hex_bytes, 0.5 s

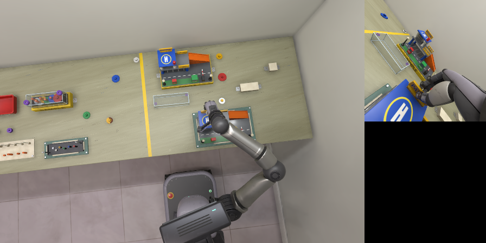R 119 1164 246, -2 100 3, -19 -4 98, 0, tips 14 32 104, 21 44 105, 6 43 105, -8 36 47. Base. Camera 1319, 0 99 16, 100 0 0

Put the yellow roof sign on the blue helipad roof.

7EF7FD8C3800800800FFF8018107F37FB7EF7F27F87FC7F3800800800800800800
